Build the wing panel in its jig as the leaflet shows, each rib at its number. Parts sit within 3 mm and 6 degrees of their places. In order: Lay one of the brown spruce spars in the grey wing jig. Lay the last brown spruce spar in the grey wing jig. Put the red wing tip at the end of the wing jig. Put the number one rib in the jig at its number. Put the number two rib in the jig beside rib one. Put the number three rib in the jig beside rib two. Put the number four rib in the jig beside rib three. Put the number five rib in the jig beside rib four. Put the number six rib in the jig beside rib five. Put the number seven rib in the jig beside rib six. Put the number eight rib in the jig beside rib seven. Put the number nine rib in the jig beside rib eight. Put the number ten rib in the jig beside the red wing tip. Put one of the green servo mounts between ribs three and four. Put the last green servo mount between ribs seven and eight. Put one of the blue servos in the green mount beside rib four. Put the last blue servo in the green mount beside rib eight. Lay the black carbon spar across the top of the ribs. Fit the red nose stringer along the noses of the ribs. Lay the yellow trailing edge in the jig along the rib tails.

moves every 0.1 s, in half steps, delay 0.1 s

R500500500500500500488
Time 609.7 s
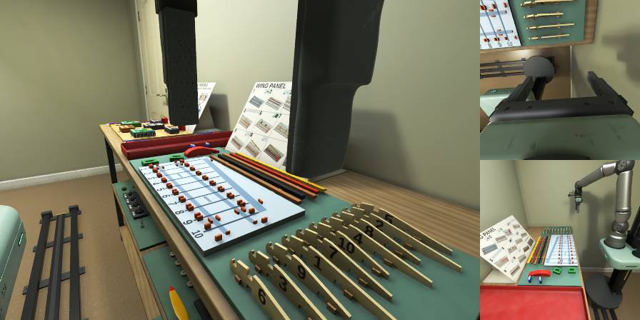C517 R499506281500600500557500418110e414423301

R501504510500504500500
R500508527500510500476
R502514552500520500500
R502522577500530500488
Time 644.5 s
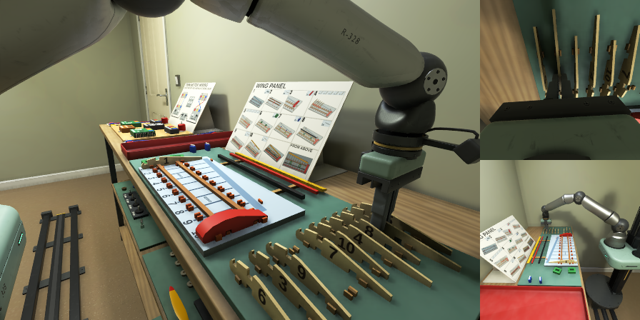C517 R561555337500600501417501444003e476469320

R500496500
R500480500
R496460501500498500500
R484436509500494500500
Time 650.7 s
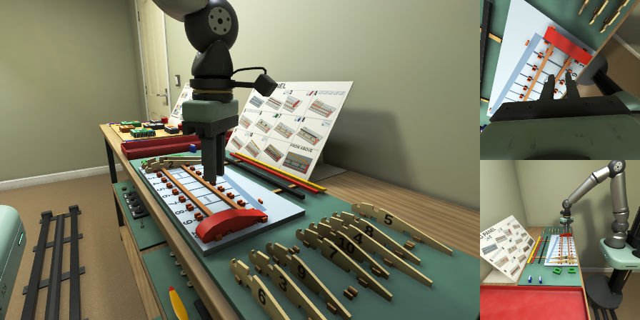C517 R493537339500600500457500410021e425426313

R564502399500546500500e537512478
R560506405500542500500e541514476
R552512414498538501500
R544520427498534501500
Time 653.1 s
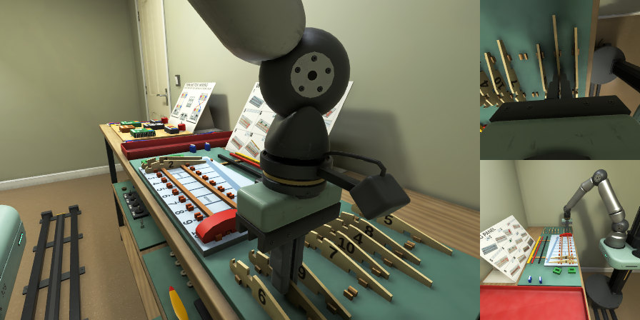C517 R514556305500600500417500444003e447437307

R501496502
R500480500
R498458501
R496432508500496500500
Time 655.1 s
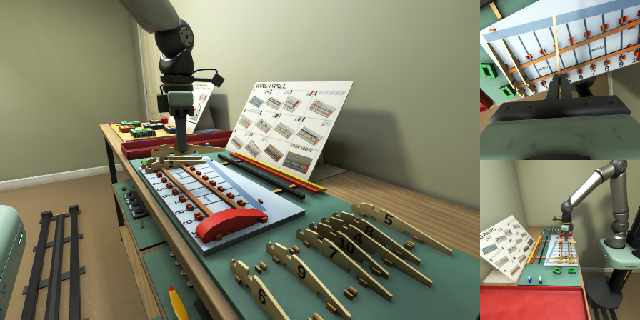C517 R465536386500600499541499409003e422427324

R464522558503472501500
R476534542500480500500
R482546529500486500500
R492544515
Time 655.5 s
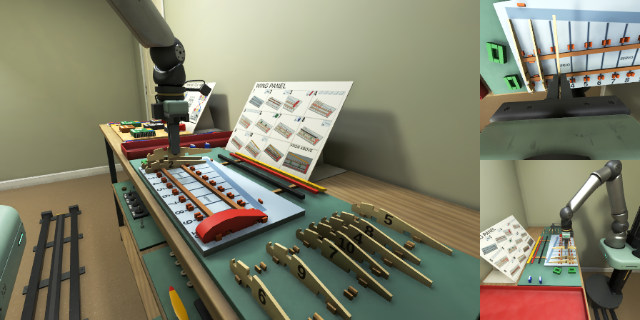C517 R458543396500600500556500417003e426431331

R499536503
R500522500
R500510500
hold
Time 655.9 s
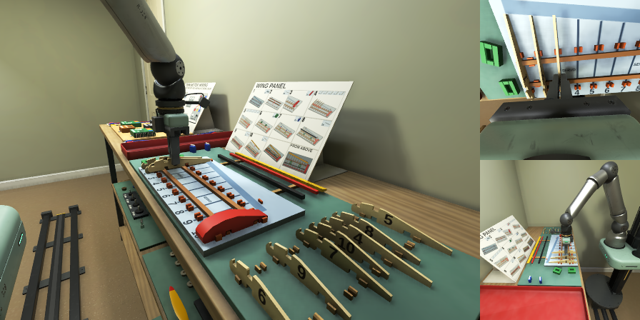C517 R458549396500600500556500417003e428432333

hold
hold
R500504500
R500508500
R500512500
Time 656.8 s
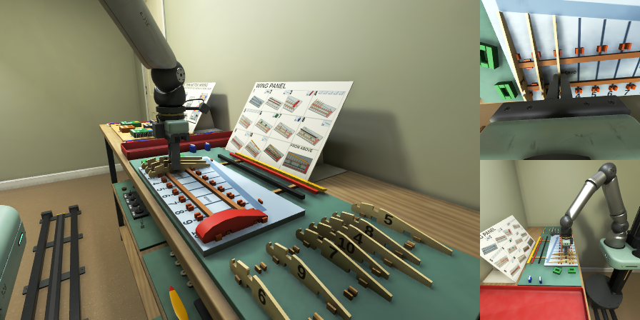C517 R458553396500600500556500417003e430433335

R500502500
hold
hold
R500502500500500500515
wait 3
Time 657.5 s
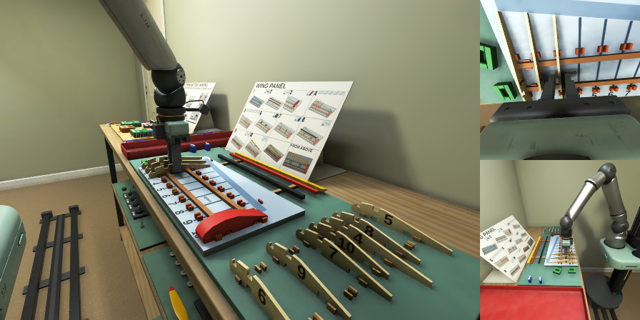C517 R458553396500600500556500417018e430434335

R500490500
R500470500
R512450492500506500500
R534438474500516500500
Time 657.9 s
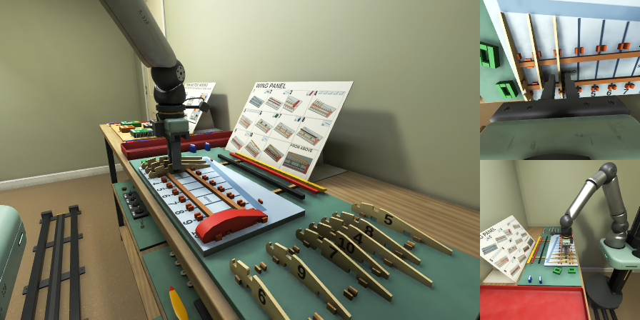C517 R458548396500600500555500417018e428431332

R559444454500528500503
R583462437500542500500
R596482427500548500500
R599494424500550500500
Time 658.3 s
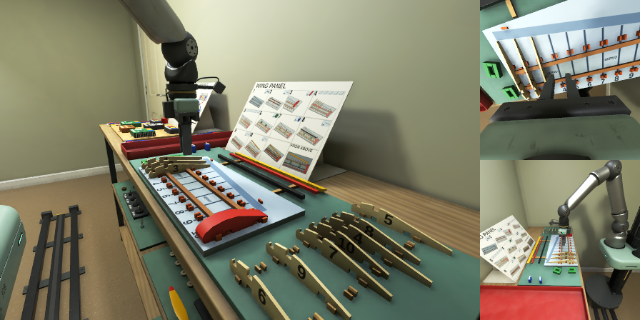C517 R473538385500600500532500405021e427429325

R599498422500550500500
R601500423500550500500
R601500423500550500500
R599500424498550501500
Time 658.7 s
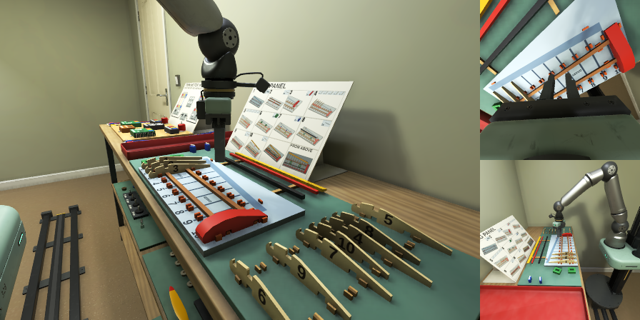C517 R496537368500600501494501400021e434432322

R599502422497550499500e548522485
R599502422499550498500
R599500424502550499500
R599502424500550500500
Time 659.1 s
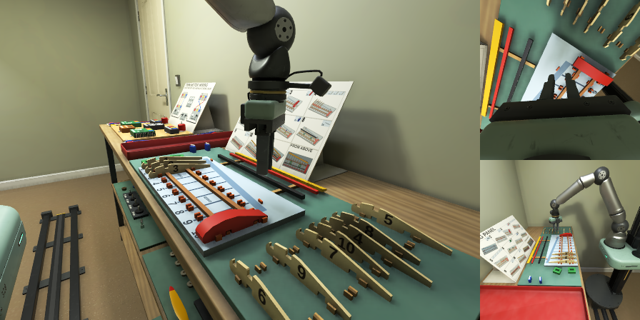C517 R518537350500600500456500410021e446437319

R595506425499548498500
R589510431499544498500
R578518441500540500500
R566528451500534500500
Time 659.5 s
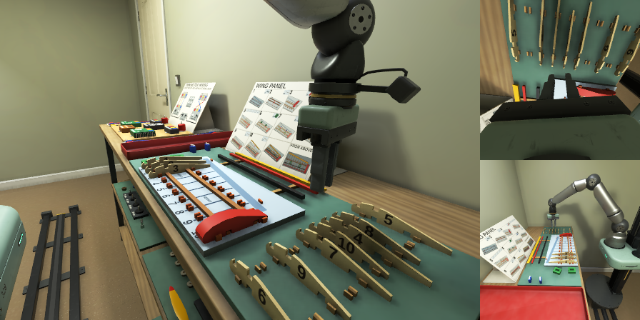C517 R539539334500600500427500432021e459447317

R545534464499524498500
R523534480499512498500
R508526493
R504516499
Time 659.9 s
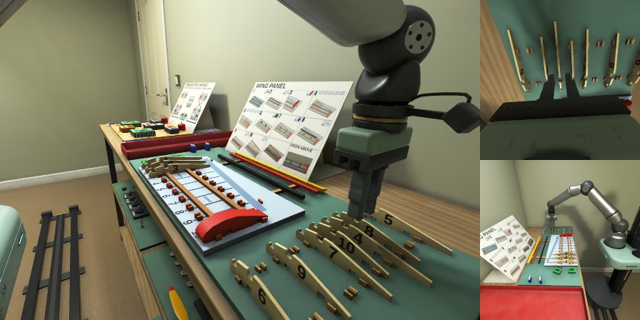C517 R547546328500600500417500444021e465453317

hold
hold
hold
R501516502
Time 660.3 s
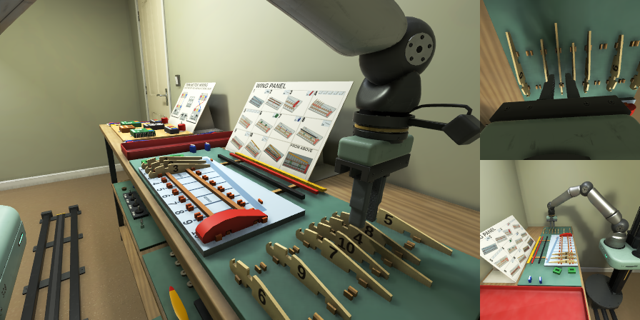C517 R547548328500600500417500443021e465453317

R501532502
R500534500
R499526498
R500518500
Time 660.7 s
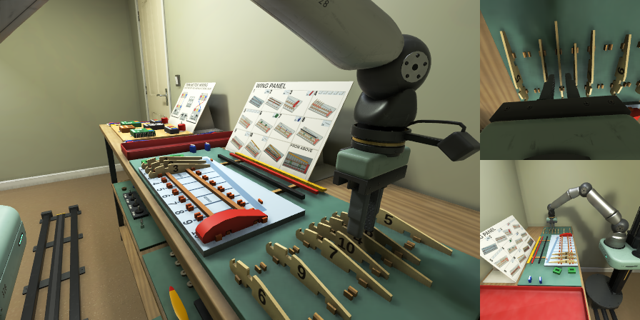C517 R547553328500600500418500443021e467455317

R500510500
hold
R500500500500500500479
hold
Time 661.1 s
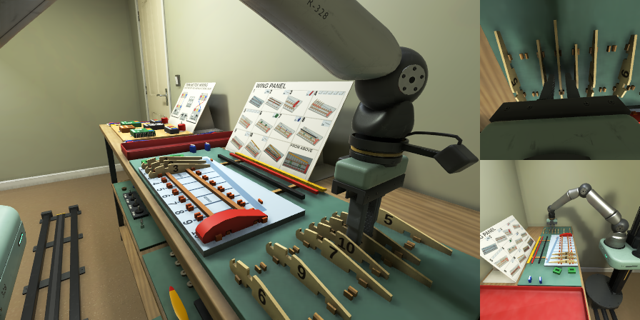C517 R547555328500600500418500443019e467456317

hold
hold
R500498500
R500482500
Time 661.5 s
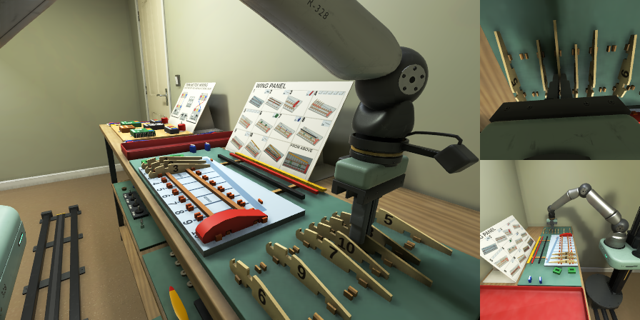C517 R547555328500600500417500443003e467456317

R498460501
R495432504500498500500
R485416511500492500500
R454428534500476500500
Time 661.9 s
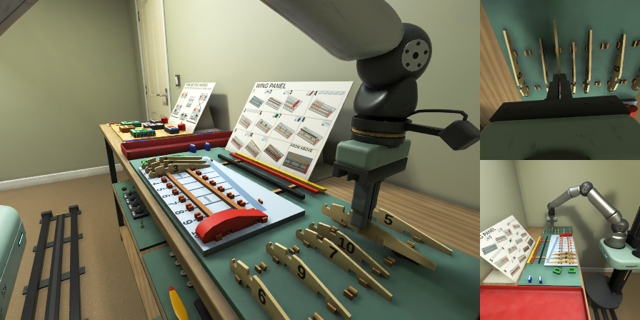C517 R547544328500600500418500442003e462450317

R422454557498458501500
R407474568498450501500
R403488571501448502500e439454501
R401496572501446502500e443462500
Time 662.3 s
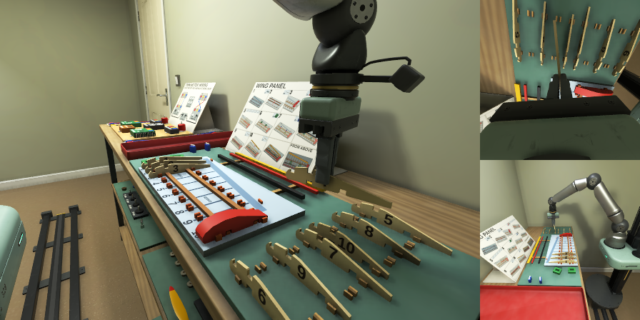C517 R529535341501600500441500419003e448438318

R401498570501446502500e444466503
R400500573501446502500e447472507
R401500572500448500500e452476507
R401500572500448500500
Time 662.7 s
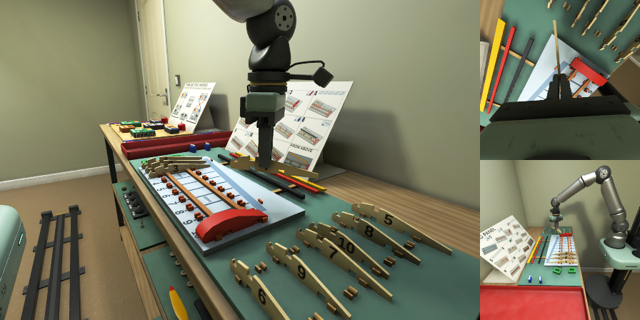C517 R507535357500600500479500402003e435432319

R401500572500446500500
R401502572499448503500
R403502571499448503500
R412506564500452500500
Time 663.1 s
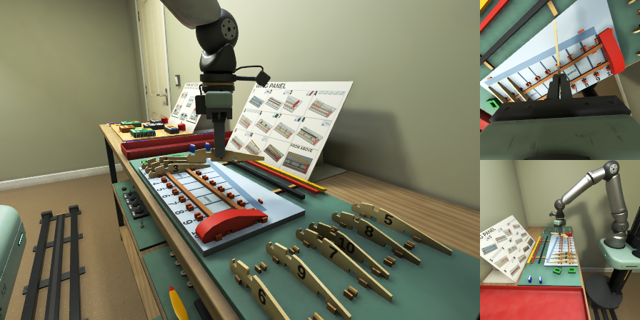C517 R485535373500600500520500402003e427428322

R421510555502458499500
R435516546501466502500
R449522538501472502500
R463536529500480500500
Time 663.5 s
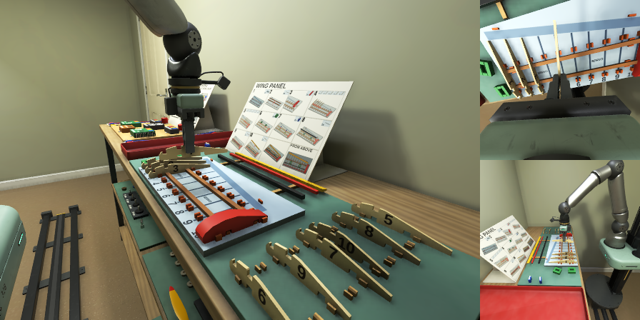C517 R468538385500600500549500413003e424428325

R475546519500486500500
R487544511
R496534501
R499522498
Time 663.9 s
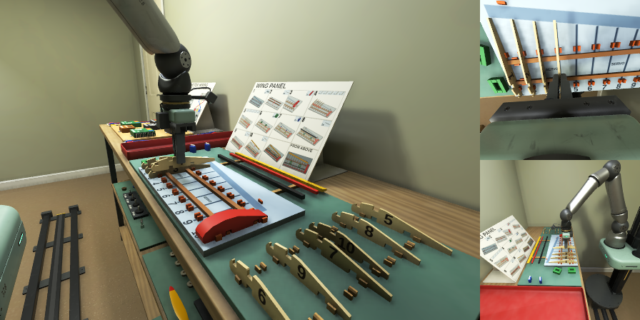C517 R463547388500600500556500417003e428430329

R502510499
hold
hold
R500500500
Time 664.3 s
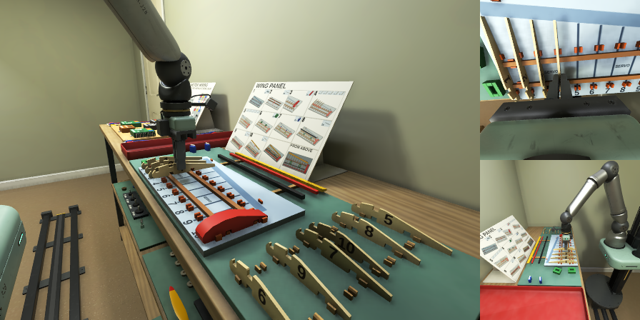C517 R464549388500600500556500417003e428431329

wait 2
R500504500
R500508500
R500512500
R500512500
R500512500
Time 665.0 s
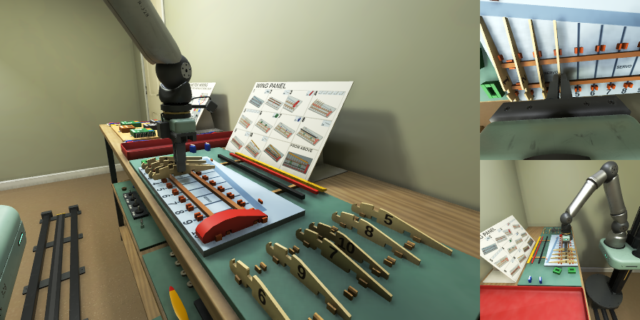C517 R464551388500600500556500417003e430432330

R500512500
hold
hold
R500502500500500500515
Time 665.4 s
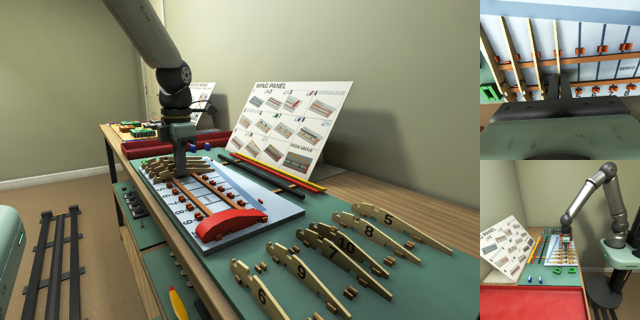C517 R464552388500600500556500417003e430432331

hold
hold
hold
R500498500
R500482500
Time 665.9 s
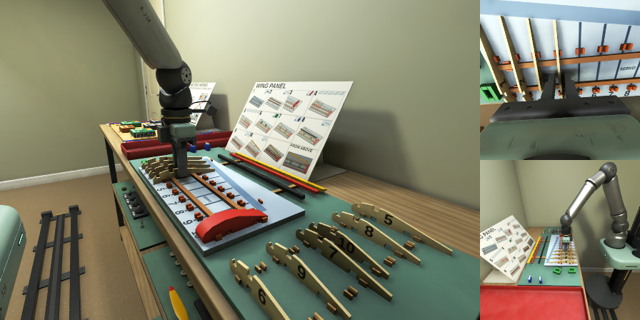C517 R464553388500600500556500417018e430432331

R504464499
R520446491500508500500
R541438483500518500503
R569452467500530500500
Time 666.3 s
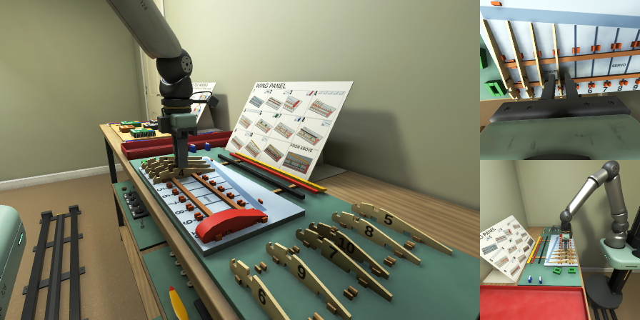C517 R467543387500600500552500415018e426429326

R593472457500542500500
R607488453500546500500
R606494451500546500500
R606498451500546500500e551522494
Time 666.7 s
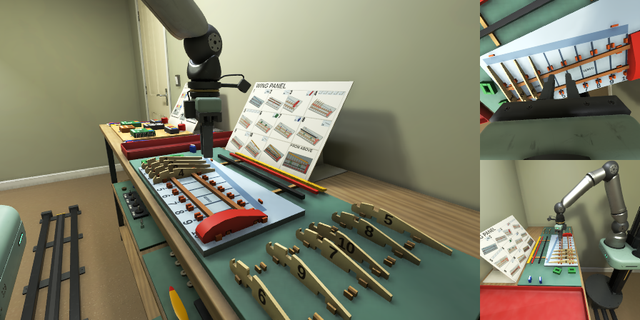C517 R488538377500600500523500403021e433431325

R606500451500546500500
R606502451500546500500
R605500453499546498500
R607500453499546498500
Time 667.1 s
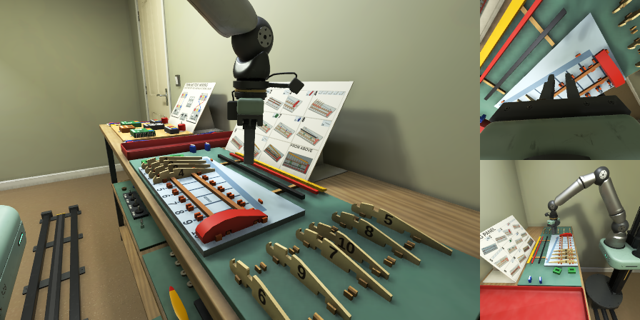C517 R511537367499600500487500401021e445438324

R606500451500546500500
R606502451500546500500
R606502451499546498500
R606502451499546498500
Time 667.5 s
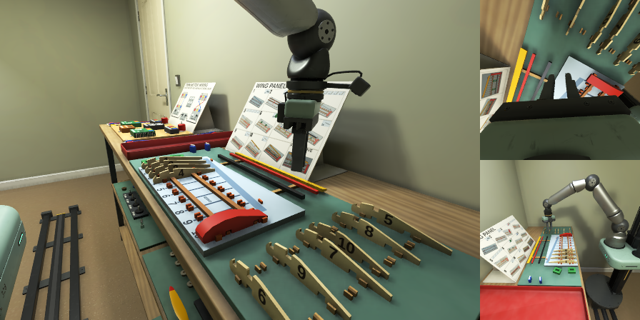C517 R535537356499600500453500412021e459449325

R603504454500544500500
R593510457500540500500
R583518463501536497500
R568526470501530497500
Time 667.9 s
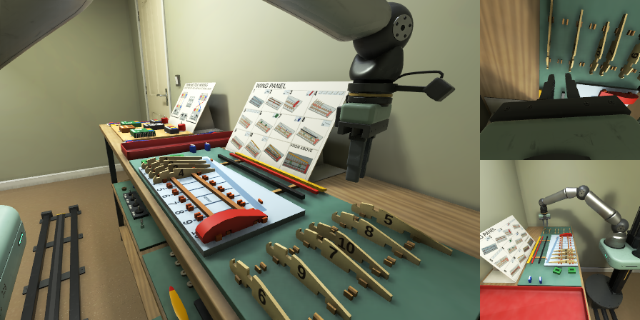C517 R557539346499600500427499432021e473465324

R553534476499522498500
R534534487499514498500
R513528494
R503516497
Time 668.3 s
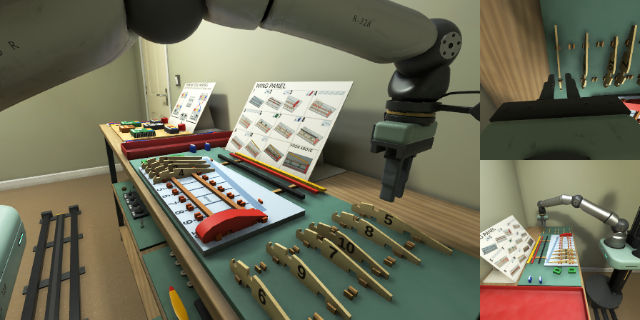C517 R567546341500600500417500444021e479476323

R500508500
R501504502500500500500
hold
R500500500
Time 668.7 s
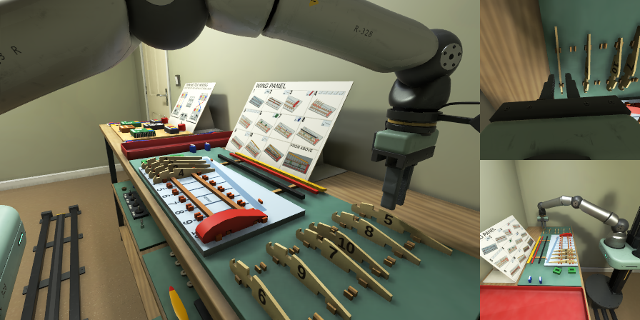C517 R567548341500600500417500444021e479477324

hold
R500502500
R500514500
R500528500
R500532500
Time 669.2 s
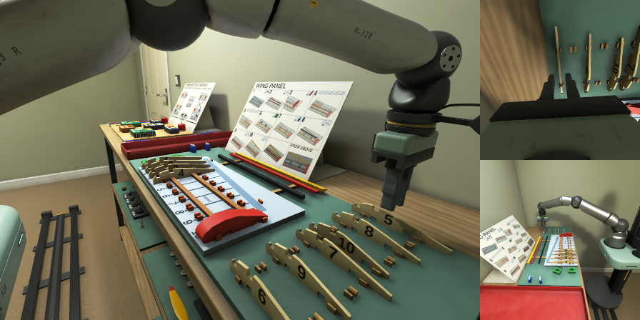C517 R567550341500600500417500444021e480478324

R500528500
R500518500
R500510500
hold
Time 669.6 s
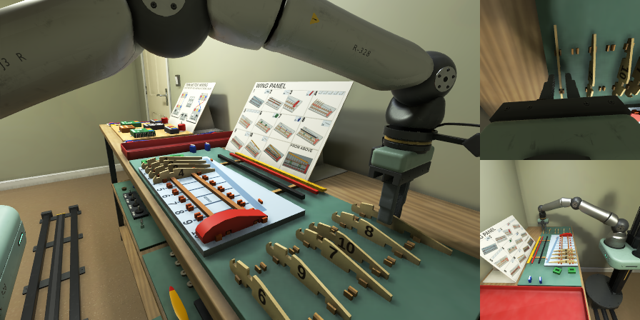C517 R567555341500600500417500444021e480479324

R500500500500500500479
hold
hold
hold
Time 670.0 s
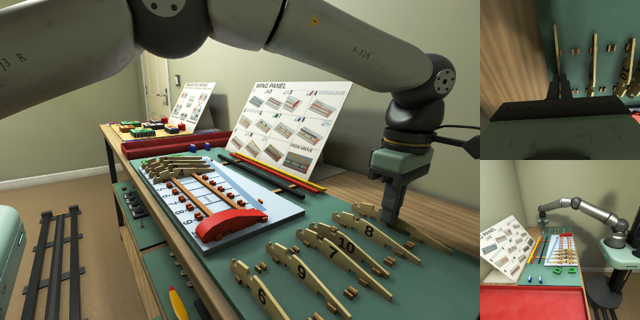C517 R567555341500600500417500444003e480479324

R500498500
R500482500
R498462501
R487440504500494500500
R472428511500486500500
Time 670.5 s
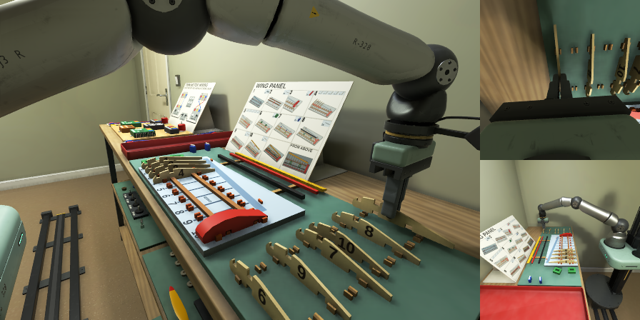C517 R567549341500600500418500443003e478475324

R438440524500472500500
R407464537498458501500e432398499
R392478543498452501500
R392488543501450502500
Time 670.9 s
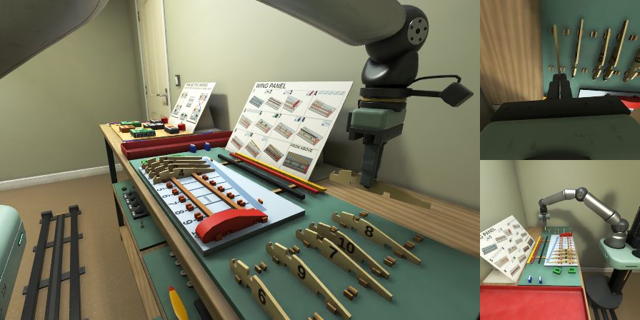C517 R551538348501600500435500424003e464454324

R390498544501450502500
R390500544500450500500
R390500544500450500500
R390500544499450503500
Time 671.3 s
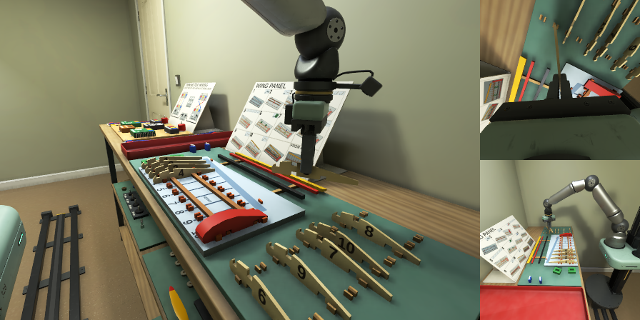C517 R526537357501600500469501405003e449440323

R390498544499448503500
R390500544501448502500
R390500544501450502500
R392502543500452500500
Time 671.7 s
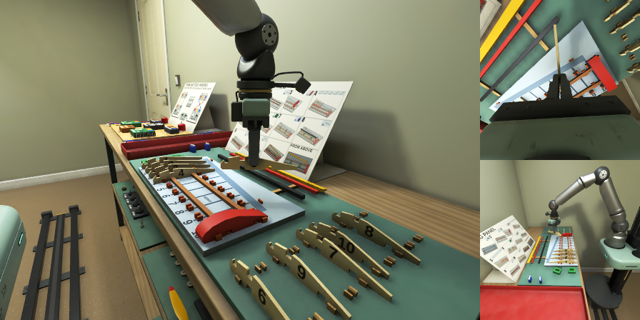C517 R502538367500600500508500400003e436432322

R399504539500454500500
R409508536499458503500
R424512531499466503500
R438516524500472500500
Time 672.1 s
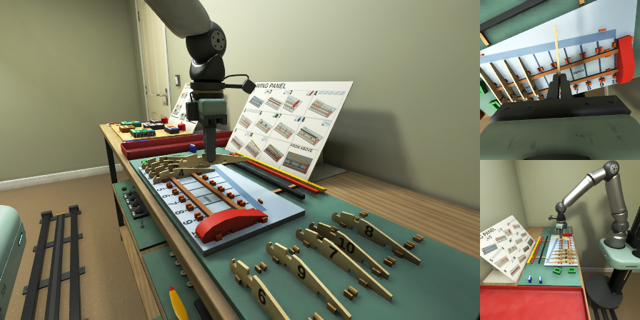C517 R480539376500600500541500409003e427429323

R450526520502476499500
R459536517501482502500
R478536509501490502500
R492528502500496500500
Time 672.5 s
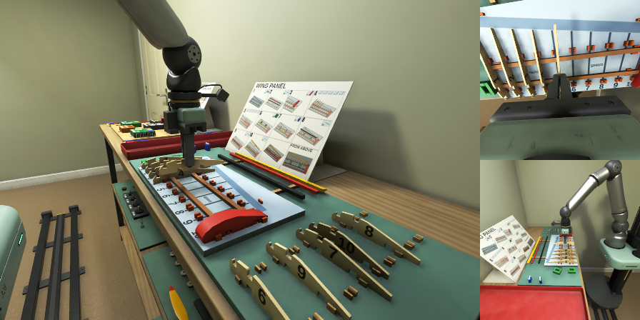C517 R470545380500600500556500417003e427429325

R498518501
R500510500
hold
hold
